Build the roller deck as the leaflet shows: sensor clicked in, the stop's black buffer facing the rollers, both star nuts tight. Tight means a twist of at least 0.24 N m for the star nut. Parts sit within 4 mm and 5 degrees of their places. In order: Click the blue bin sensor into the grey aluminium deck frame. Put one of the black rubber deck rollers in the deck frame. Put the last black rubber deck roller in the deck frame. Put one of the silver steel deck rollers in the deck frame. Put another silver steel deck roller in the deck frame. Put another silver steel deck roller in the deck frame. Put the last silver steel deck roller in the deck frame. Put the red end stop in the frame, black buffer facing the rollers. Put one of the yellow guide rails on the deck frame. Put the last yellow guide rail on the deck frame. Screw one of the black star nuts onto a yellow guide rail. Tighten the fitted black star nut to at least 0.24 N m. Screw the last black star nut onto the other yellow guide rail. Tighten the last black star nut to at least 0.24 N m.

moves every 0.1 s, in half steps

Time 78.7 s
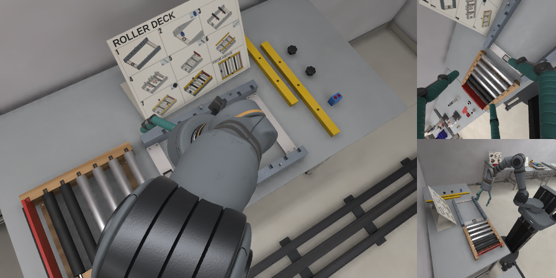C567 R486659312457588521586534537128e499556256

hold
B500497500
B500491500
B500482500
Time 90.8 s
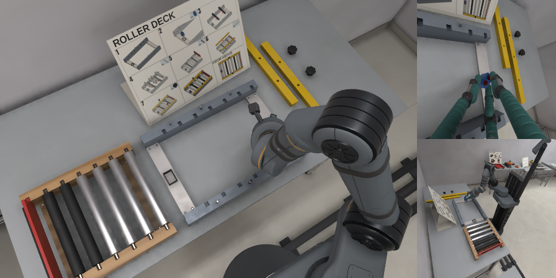C567 R556711356518575563522434572026e559599302

R402500450498468500500
R402500450498468502500
R400502450500466500500
R402500450500468500500
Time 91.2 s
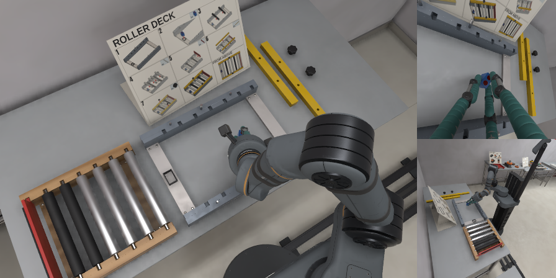C567 R534711345502576565503434575026e552599293

R402500450500468500500e496512458
R404500449498468500500e501514464
R408498449498468502500e482506472
R400498450498466502500
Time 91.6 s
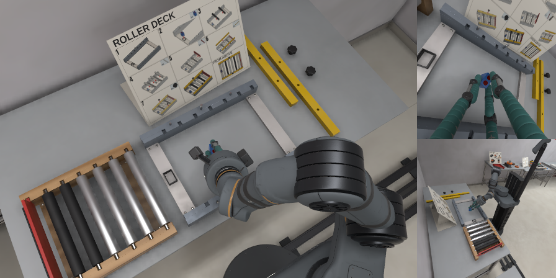C567 R513710333486576564485435574026e548601285

R402502450500468500500
R408500449500468500506
R410500451500470502500
R421500459498474502500
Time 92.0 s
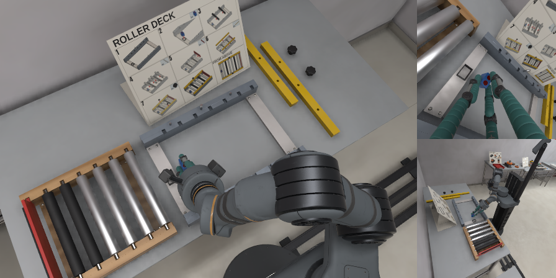C567 R493711322472576559469434569026e541602280

R439502469498478500500
R458504478500484500500
R476504485
R487504492500496502500
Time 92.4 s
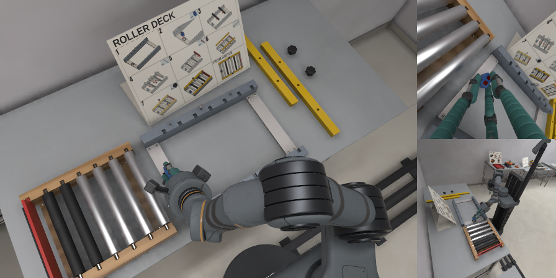C567 R484712318467576556462435565026e537604278

hold
hold
hold
hold
hold
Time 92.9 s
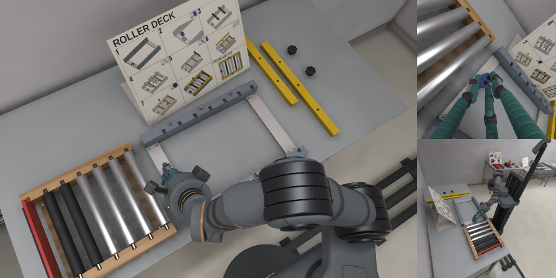C567 R484712318466576556462434565026e537604278

hold
R500500500
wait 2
R502504498
R504510497
R504516497500500498500
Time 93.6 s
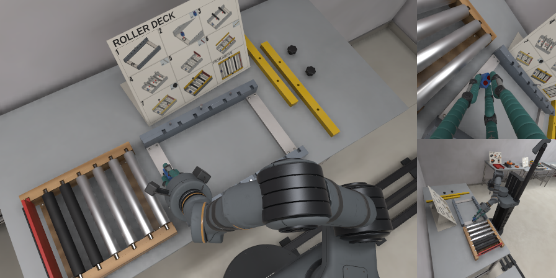C567 R485713317466576556462434565026e537605278

R502518498
R500516500
R500512500
R500508500
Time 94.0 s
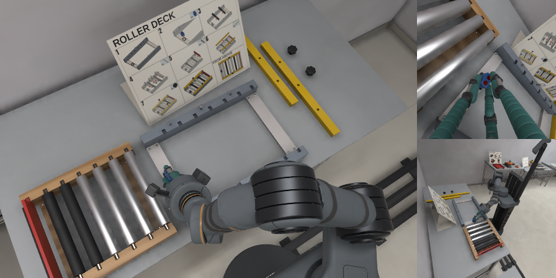C567 R485717317467576556461435565026e535607278

R500508500
R500506500
hold
hold
R500500500
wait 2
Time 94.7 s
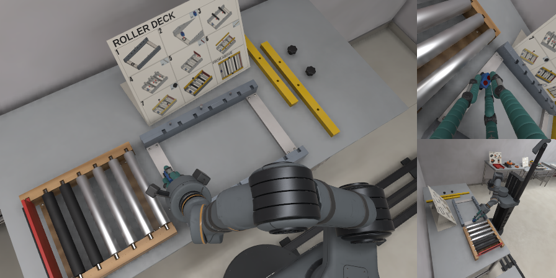C567 R485718317467576556461435565026e534608278

R500508500500500500490
R500514500
R500516500
R500522500
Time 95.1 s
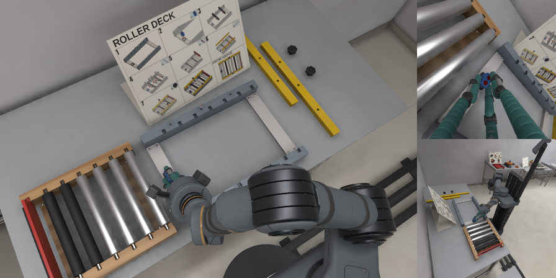C567 R485718317466575557462434564026e533609277

hold
hold
R500514500
R500506500498500498506
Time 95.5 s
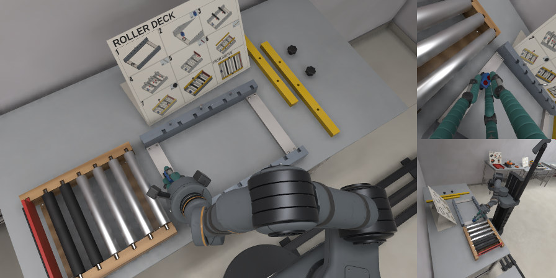C567 R485718317466575557462434565026e534610277

R500502500
R500498500
R500496500
R500494500
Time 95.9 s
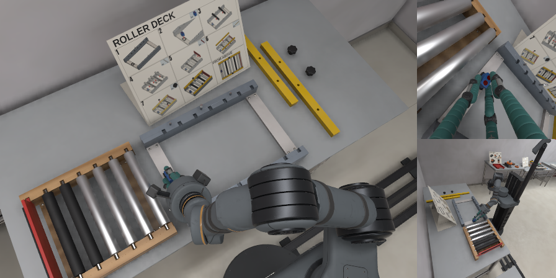C567 R485718317466576556462435565026e534609278

hold
R500494500500500500500
hold
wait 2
R500494500500500500510
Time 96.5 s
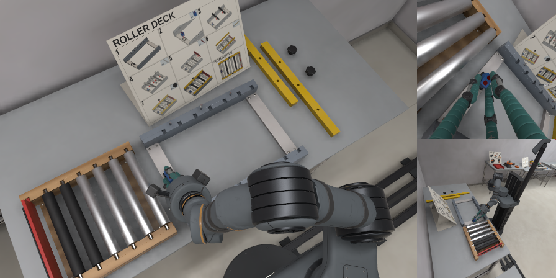C567 R485718317467576556461435566026e534609278

hold
hold
hold
hold
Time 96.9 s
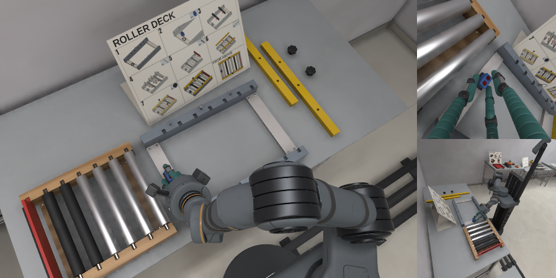C567 R485717317466576556461435565037e534608278

hold
hold
R500474500
R493446497
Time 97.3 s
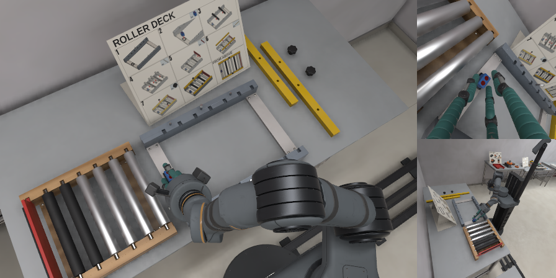C567 R484713317466576556461435565037e535606278

R467440483
R439452467502500500504
R417466458
R410480454
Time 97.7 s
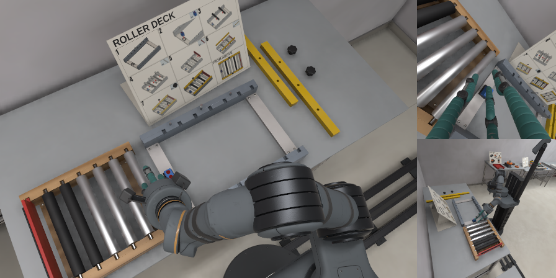C567 R470704310466576556461435565041e532601275

R410488452500502502500e441518470
R412492452e447524471
R412492452
R410492454
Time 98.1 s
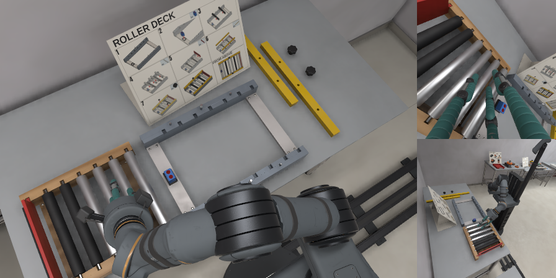C567 R451702299467576556462435566041e519605269

R408494453
R410494452
R417494456
R424498461
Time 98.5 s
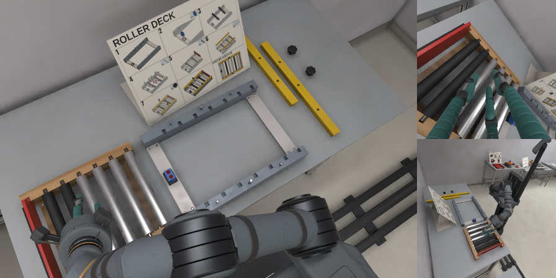C567 R432701289467576556462435566041e505611261

R441506470
R463512481
R483514492
R496514499
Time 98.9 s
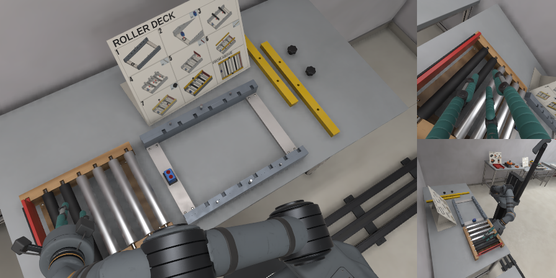C567 R425704285467576556462435566041e497616257

R500508500
R500504500
hold
hold
hold
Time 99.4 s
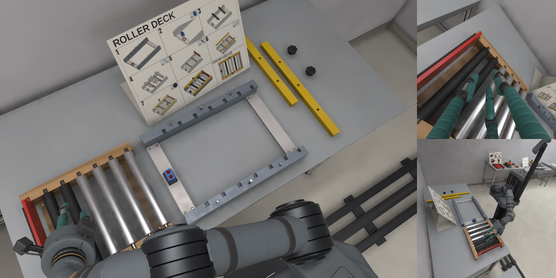C567 R425705285466576556462435566041e497616257

R502522500
R502542498
R500544498502498500500
R500536500
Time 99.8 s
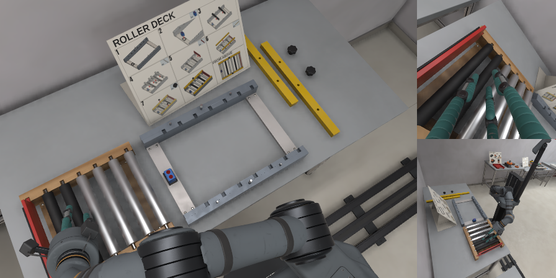C567 R425712285466575556462434565041e495620256

R500526500
R500518500
R500510500
R500504500
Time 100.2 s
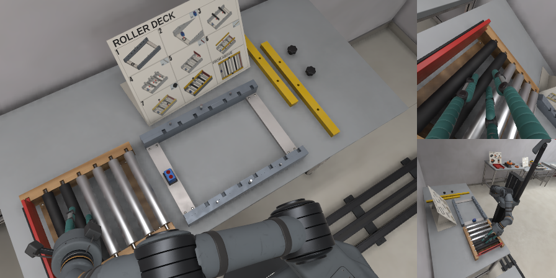C567 R425716285466575556462434565041e494623256

hold
hold
R500500500500500500493
hold
hold
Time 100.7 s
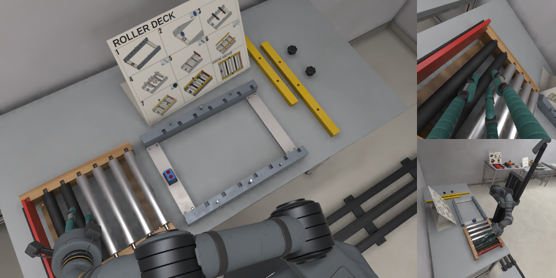C567 R425716285466575556462434565036e494623256

hold
R500494500500500500490
R502472502500500500490e515484506
R507446505500500500490e526466510
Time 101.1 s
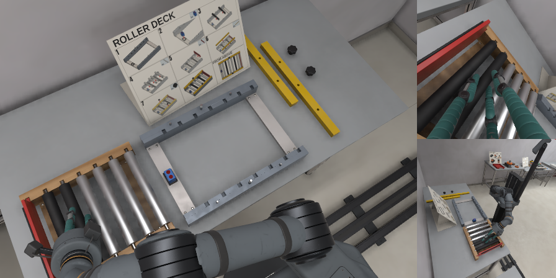C567 R425714285466575556461434565036e495622256

R535440519e541452520
R566448537e559446532
R582468551
R589484556
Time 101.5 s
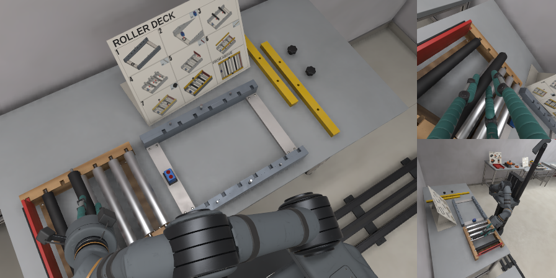C567 R437703292465575556462434565035e507611263

R589496554
R590498551
R593498553
R593498553
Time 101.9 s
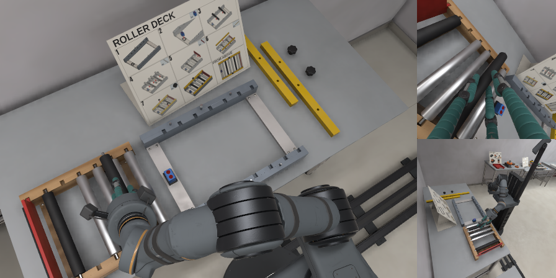C567 R457703304465575556462434564035e522604271

R591500553
R591500553
R589498554
R591498553e575486529
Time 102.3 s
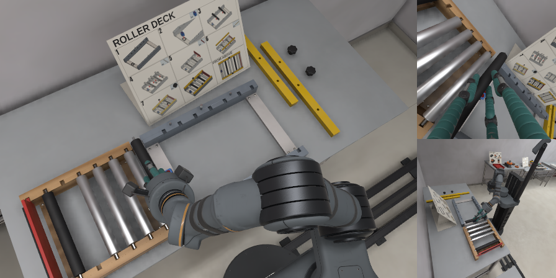C567 R476703316465575556462434564035e536599278

R590500551
R590500551498502500505
R584500550
R580504547500500498500
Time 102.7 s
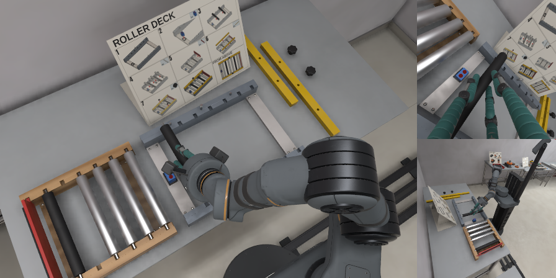C567 R496703328465575556462434565036e552597284

R560508534
R540512522
R518516512
R505516503
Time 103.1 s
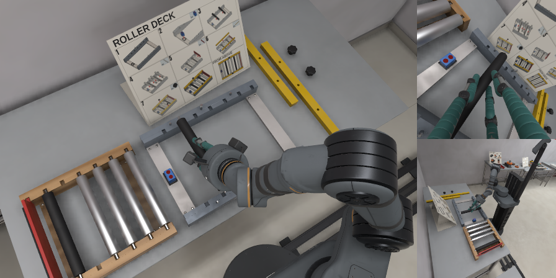C567 R505706333465575556462434565036e558598287

hold
R500502498
hold
hold
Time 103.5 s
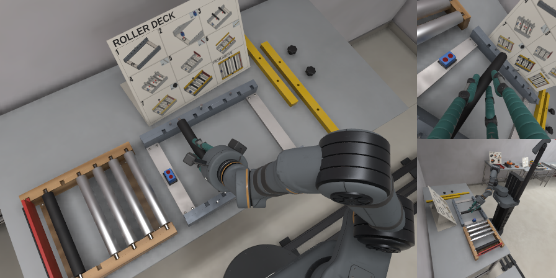C567 R505707333466575556462434565036e557599287

hold
R500516500
R500534500502500502500
R500534500
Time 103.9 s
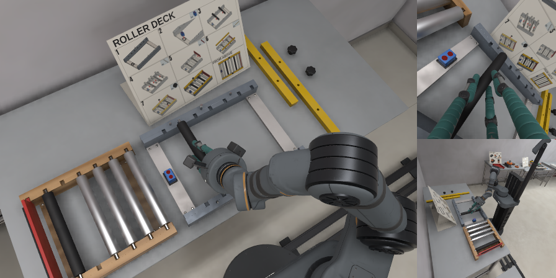C567 R505712334465575557462433564036e554602287

R502524498
R502516498
R502512500
R502508500
